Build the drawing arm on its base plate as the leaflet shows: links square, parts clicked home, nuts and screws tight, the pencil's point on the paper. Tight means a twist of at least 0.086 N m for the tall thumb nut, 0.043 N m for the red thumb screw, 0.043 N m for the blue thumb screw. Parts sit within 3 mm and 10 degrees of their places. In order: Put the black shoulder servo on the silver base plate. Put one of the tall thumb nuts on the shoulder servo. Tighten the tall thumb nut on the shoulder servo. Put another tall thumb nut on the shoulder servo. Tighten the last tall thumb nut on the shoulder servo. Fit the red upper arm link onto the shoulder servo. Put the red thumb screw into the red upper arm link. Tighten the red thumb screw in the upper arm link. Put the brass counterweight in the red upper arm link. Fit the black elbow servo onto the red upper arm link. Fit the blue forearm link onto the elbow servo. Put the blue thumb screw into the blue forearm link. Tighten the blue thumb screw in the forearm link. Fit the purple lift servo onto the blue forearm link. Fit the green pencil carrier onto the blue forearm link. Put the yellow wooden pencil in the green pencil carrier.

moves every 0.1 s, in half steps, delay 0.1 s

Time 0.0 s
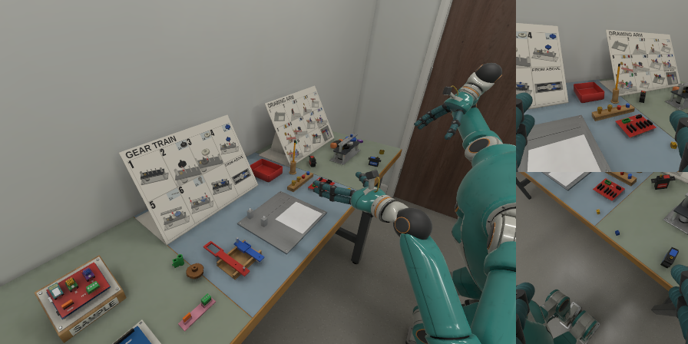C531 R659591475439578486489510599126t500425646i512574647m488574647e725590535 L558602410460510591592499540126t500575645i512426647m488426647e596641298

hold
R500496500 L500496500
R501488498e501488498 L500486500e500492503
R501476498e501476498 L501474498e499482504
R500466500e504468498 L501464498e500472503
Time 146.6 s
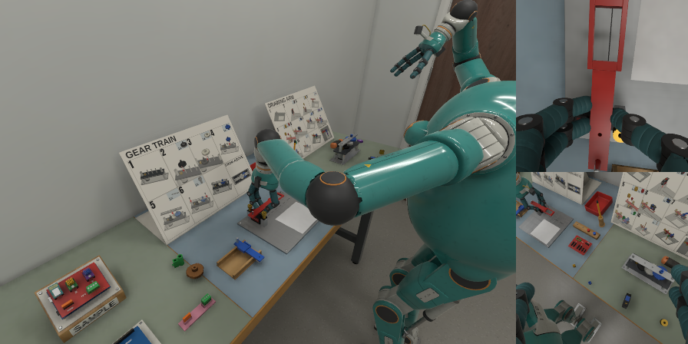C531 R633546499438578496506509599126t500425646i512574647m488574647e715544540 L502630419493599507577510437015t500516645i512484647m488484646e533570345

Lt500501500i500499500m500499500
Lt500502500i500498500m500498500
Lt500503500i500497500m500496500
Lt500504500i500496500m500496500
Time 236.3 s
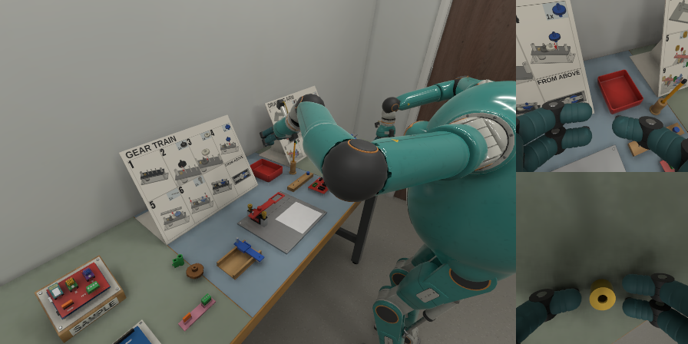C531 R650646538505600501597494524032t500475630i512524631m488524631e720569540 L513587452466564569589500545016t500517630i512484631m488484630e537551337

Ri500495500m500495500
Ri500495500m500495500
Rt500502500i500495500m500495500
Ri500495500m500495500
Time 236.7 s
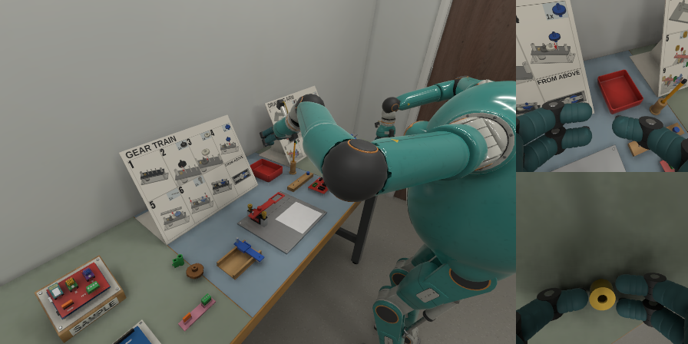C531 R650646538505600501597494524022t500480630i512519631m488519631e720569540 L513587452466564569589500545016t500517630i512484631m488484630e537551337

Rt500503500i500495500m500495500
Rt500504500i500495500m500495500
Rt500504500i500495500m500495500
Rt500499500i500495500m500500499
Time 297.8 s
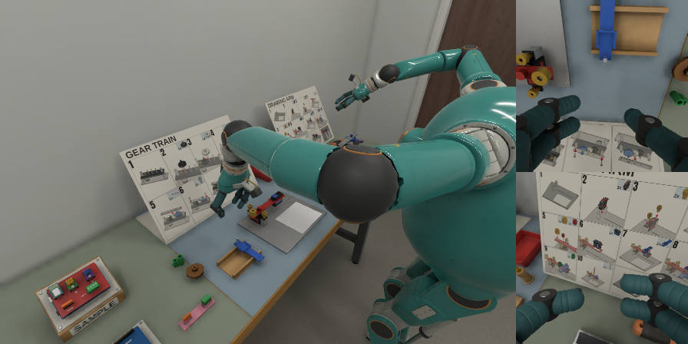C531 R587588536427564526533499594030t500476629i512523631m488523631e703539525 L480610393482596521433504425042t500530645i512471647m488471646e530545318

L527546478489500482500
L535564472484500476500
L535568472481500476500
L530562478486500480500
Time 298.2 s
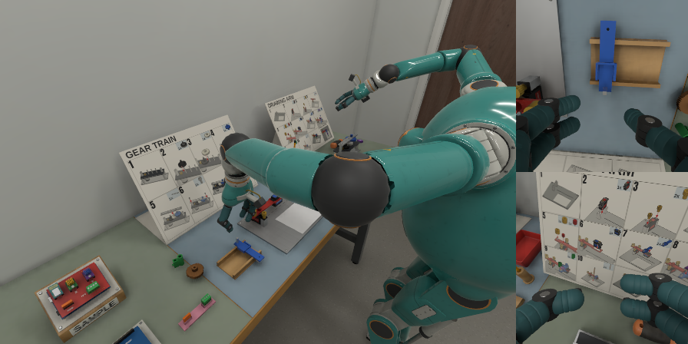C531 R587588536428564526533499594030t500476629i512523631m488523631e703539525 L487623387498599510434506425042t500530645i512471647m488471646e528549320

L522548484489500485500
L511526491
L503508497
hold
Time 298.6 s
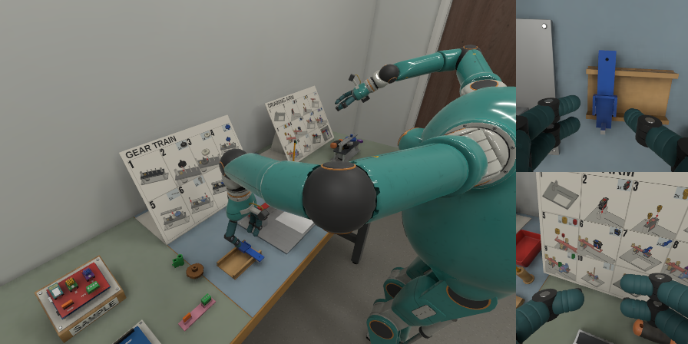C531 R587588536427564526533499594030t500476629i512523631m488523631e703539525 L490629385504600505435507425042t500530645i512471647m488471646e527552321

hold
L495512503501498498500
L489526504
L490532502498498499500
L496530502
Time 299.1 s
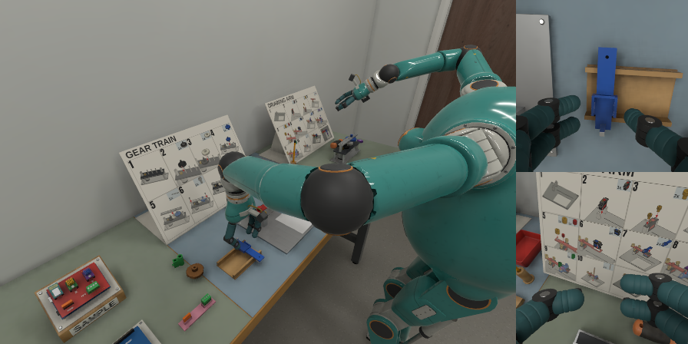C531 R587588536427564526533499594030t500476629i512523631m488523631e703539525 L489632385505600506435508424042t500530645i512471647m488471646e526554322

L500532500
L501530498
L500518500
L500506500
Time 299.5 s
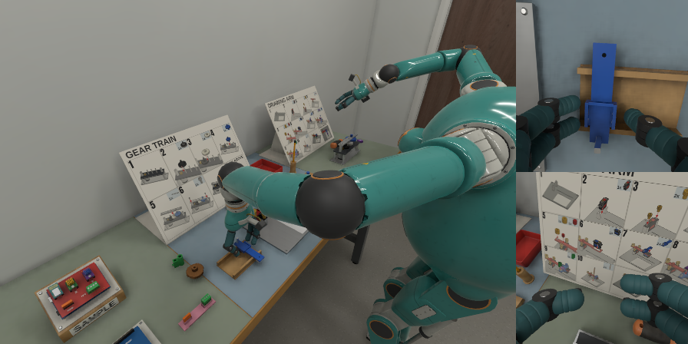C531 R587588536428564526533499594030t500476629i512523631m488523631e703539525 L488639385505600505436507424042t500530645i512471647m488471646e525557324

hold
hold
Lt500495500i500505500m500504500
hold
Lt500495500i500505500m500504500
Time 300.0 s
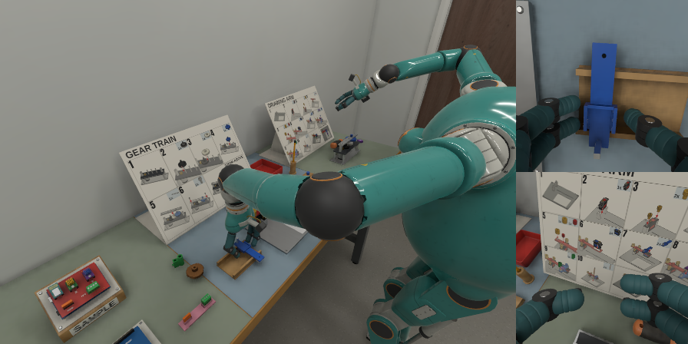C531 R587588536427564526533499594030t500476629i512523631m488523631e703539525 L488640385505600505436507424040t500529645i512472647m488472646e525557324

Lt500495500i500505500m500504500
Lt500495500i500505500m500504500
Lt500495500i500505500m500504500
Lt500501500i500501500m500504501
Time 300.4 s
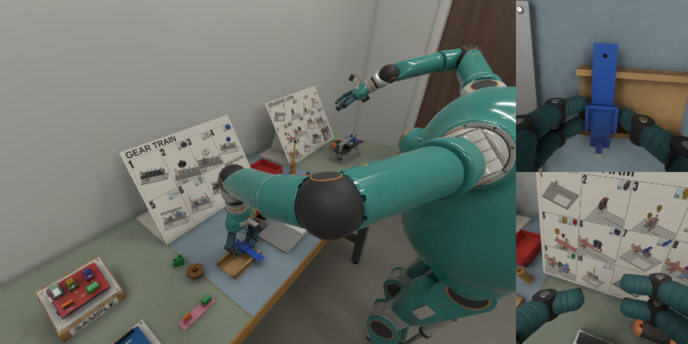C531 R587588536427564526533499594030t500476629i512523631m488523631e703539525 L488640385505600505436507424028t500522646i512478647m488477646e525557324

Lt500496499i500504499m500502500
Lt500488496i500510497m500508498
Lt500479492i500516494m500513495
Lt500478490i500517493m500515494
Lt500478490i500518493m500516494
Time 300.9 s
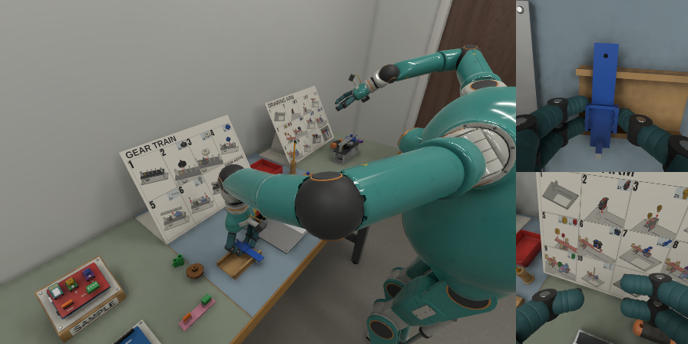C531 R587588536428564526533499594030t500476629i512523631m488523631e703539525 L488640385505600505436507424025t500521645i512479647m488479647e525557324

Lt500478491i500518494
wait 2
L500476500500508500500
L500450503500520500500
L505444507500540500500
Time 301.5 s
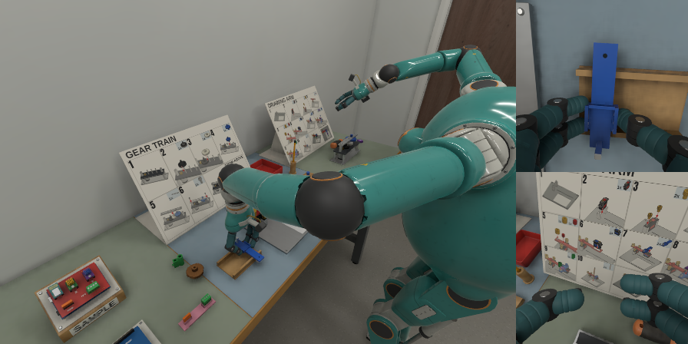C531 R587588536428564526533499594030t500476629i512523631m488523631e703539525 L488638385505600505434507425024t500520645i512479647m488479646e525557324

L509454511501560498500
L517462517501568498500
L524468524500568500500
L528472529500570500500
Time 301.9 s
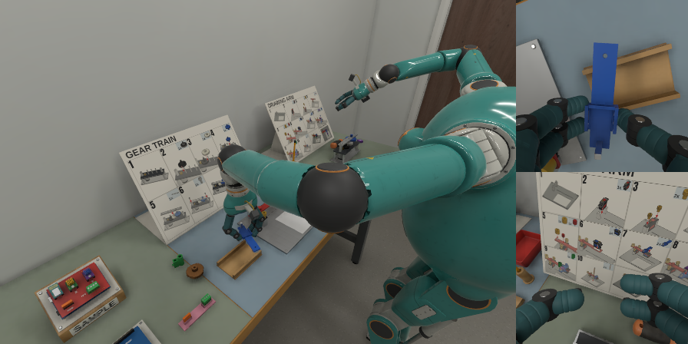C531 R587588536427564526533499594030t500476629i512523631m488523631e703539525 L490627387507600503410507457024t500520645i512479647m488479646e525554324

L529474531500570500500
L529474531500568500500e491494519
L531478532498568499500
L532480533498570499500
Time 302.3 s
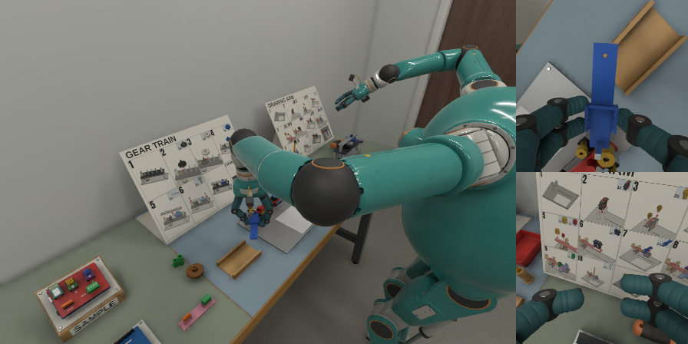C531 R587588536428564526533499594030t500476629i512523631m488523631e703538525 L497621394507600499401507508024t500520645i512479647m488479646e524553327

L533484532501570498500
L533482532501568498500
L532484533500568500500
L534488535500568500500
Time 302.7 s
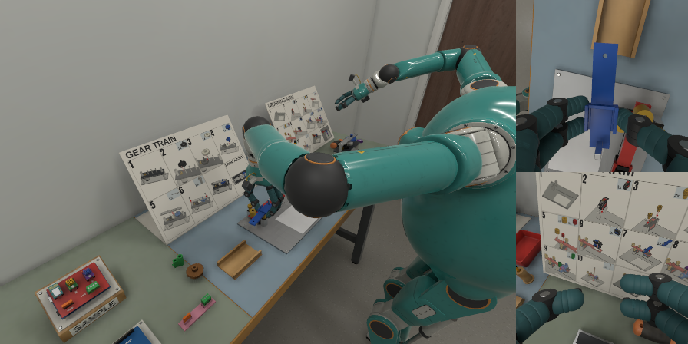C531 R587588536428564526533499594030t500476629i512523631m488523631e703538525 L504617401505600495418507557024t500520645i512479647m488479646e521554332

L534492535500568500500
L535494533501570498500
L536496534501570498500
L536500534502568501500
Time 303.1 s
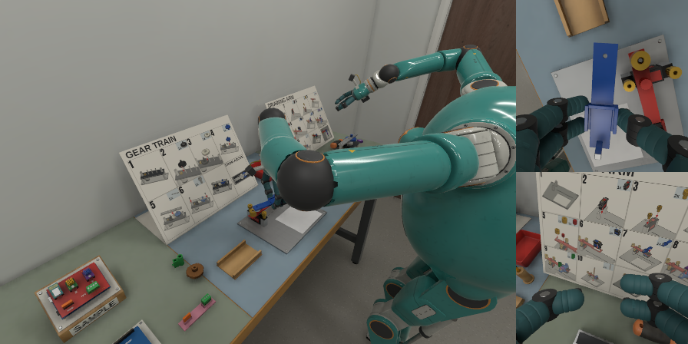C531 R587588536428564526533499594030t500476629i512523631m488523631e703538525 L511615408502600493459507591024t500520645i512479647m488479646e519556338

L535504533502568501500e491504532
L535504533501568498500
L534506535501568498500
L534508535500570500500
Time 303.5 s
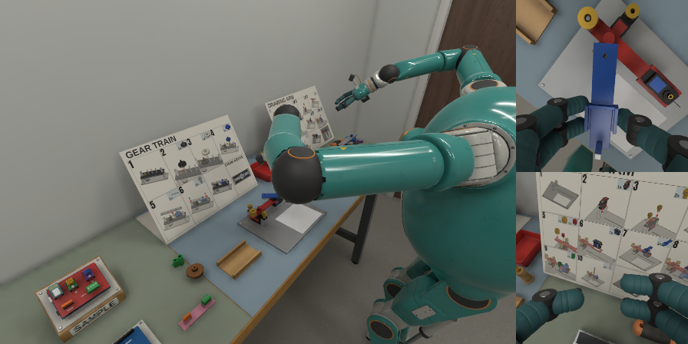C531 R587588536428564526533499594030t500476629i512523631m488523631e703539525 L520616417498600494516506598024t500520645i512479647m488479646e517558347

L533512532500568500500
L530518526501556498500
L524522521501542498500
L514514512502524501500
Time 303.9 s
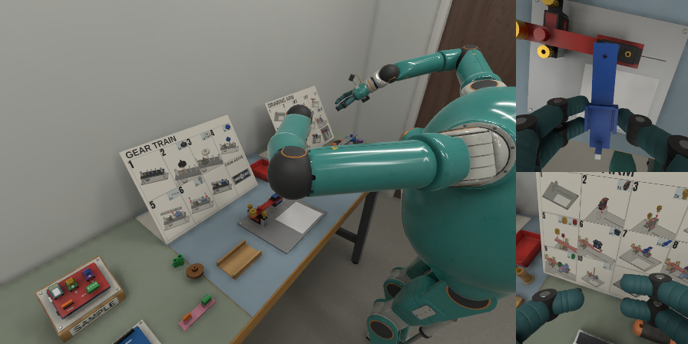C531 R587588536428564526533499594030t500476629i512523631m488523631e703539525 L527619423495600495559507581024t500520645i512479647m488479646e515562353

L505504504502508501500
hold
hold
L499502502
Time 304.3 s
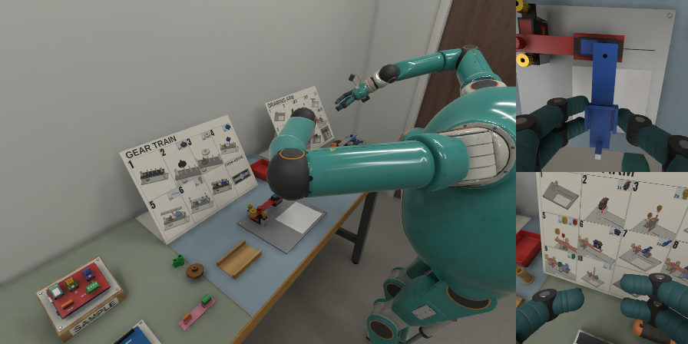C531 R587588536427564526533499594030t500476629i512523631m488523631e703539525 L528620424494600496564507576024t500520645i512479647m488479646e515562353

L496504505
L496508505502500501500
L496510505
L497510503502498501500t500480492m500517494
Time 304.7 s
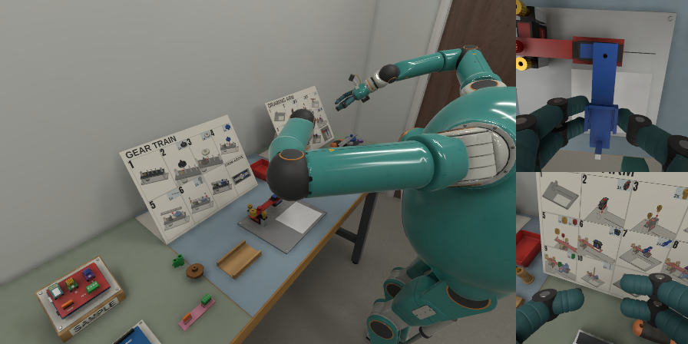C531 R587588536428564526533499594030t500476629i512523631m488523631e703539525 L527622425494600497564506576024t500520645i512479647m488479646e515563354

L497508503502498501500
L499510502
L500510500
L500510500
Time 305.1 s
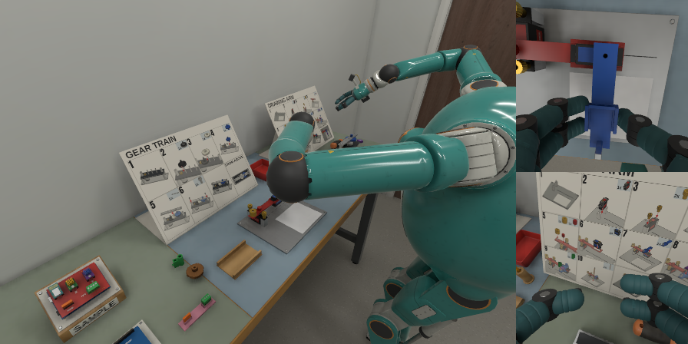C531 R587588536428564526533499594030t500476629i512523631m488523631e703539525 L527624425493600498563506577024t500521645i512479647m488479646e515564354

L500510500
L500510500
L500500500
L500498500
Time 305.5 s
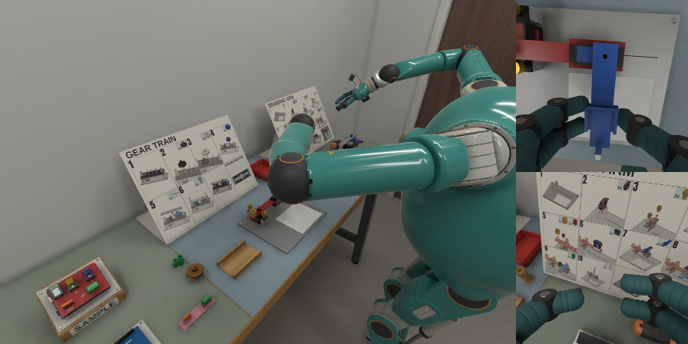C531 R587588536427564526533499594030t500476629i512523631m488523631e703538525 L527625425493600498563506577024t500520645i512479647m488479646e516565354

hold
hold
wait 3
L499500502
L496500502
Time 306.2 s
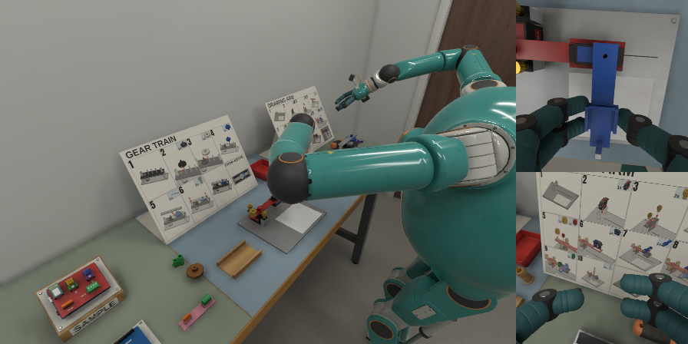C531 R587588536427564526533499594030t500476629i512523631m488523631e703539525 L527624425493600498563506577024t500521645i512479647m488479646e515565354

L495500503
hold
L500500500
hold
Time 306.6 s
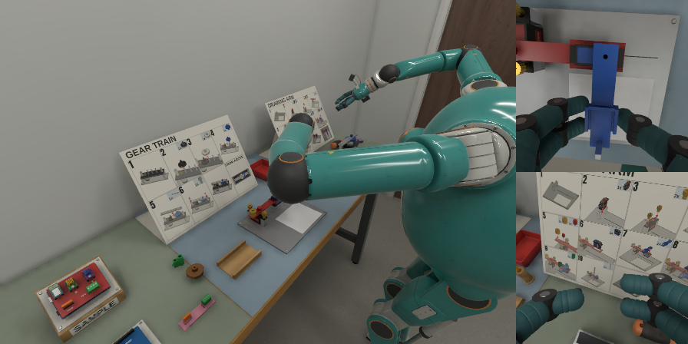C531 R587588536427564526533499594030t500476629i512523631m488523631e703539525 L526624426493600497564506577024t500521645i512479647m488479646e516565354

hold
hold
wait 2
L500502500
L502502501
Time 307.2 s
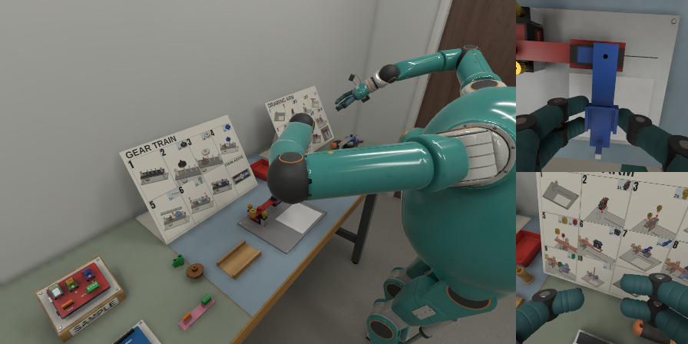C531 R587588536427564526533499594030t500476629i512523631m488523631e703539525 L527624425493600498563506577024t500521645i512480647m488479646e516565354

hold
hold
hold
L500502500500502500500
hold
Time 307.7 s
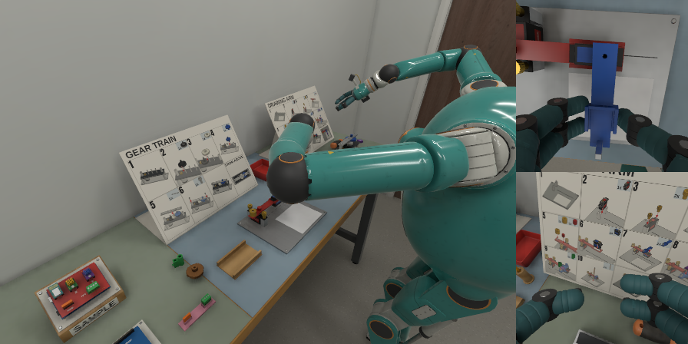C531 R587588536427564526533499594030t500476629i512523631m488523631e703539525 L527624426493600498563506577024t500521645i512479647m488479646e516565354

L498502499500502500500
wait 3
Lt500489496i500509497m500509497
Lt500499500i500501500m500501500
Lt500502500i500499500m500499500
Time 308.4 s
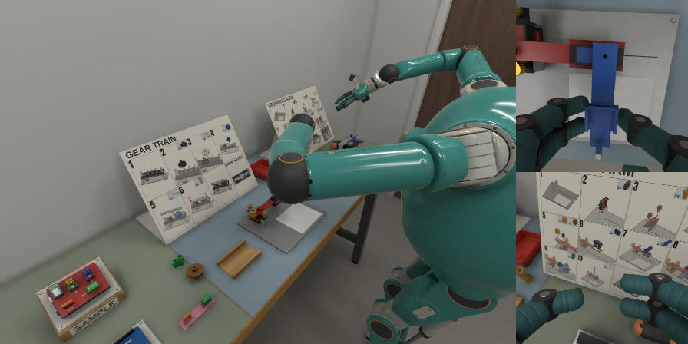C531 R587588536427564526533499594030t500476629i512523631m488523631e703539525 L527624425493600498564506576026t500521645i512479647m488479646e516565354

Lt500503500i500497500m500497500
Lt500503500i500496500m500496500
Lt500504500i500495500m500495500
Lt500504500m500497500
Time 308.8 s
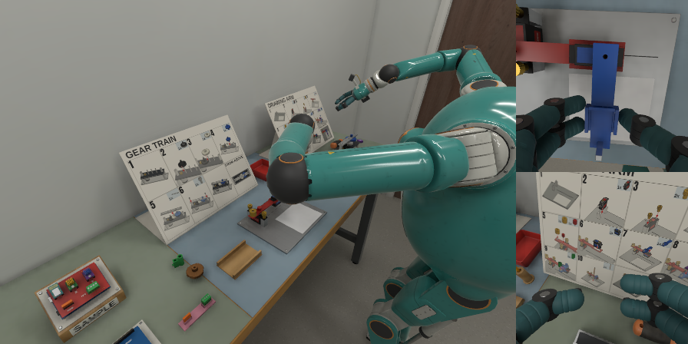C531 R587588536428564526533499594030t500476629i512523631m488523631e703539525 L526625425493600498564506576033t500525645i512475647m488475646e516565354

Li500498500
hold
hold
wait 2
L500480500
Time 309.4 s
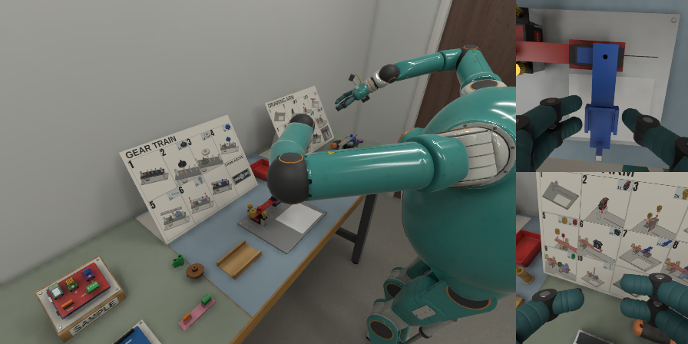C531 R587588536427564526533499594030t500476629i512523631m488523631e703539525 L526625425493600498564506576038t500528645i512473647m488473646e516565354

L500462500
L500470500
hold
L500500500
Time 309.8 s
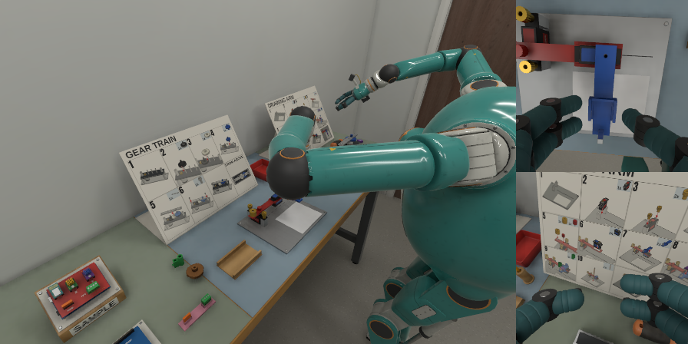C531 R587588536427564526533499594030t500476629i512523631m488523631e703539525 L527619425493600498564506576038t500528645i512473647m488473646e515562354

hold
Lt500496500i500505500m500504500
L495500506501500498500t500488500i500513500m500512500
L490502512503500497500
L485502514504500495500t500488500i500512500m500512500
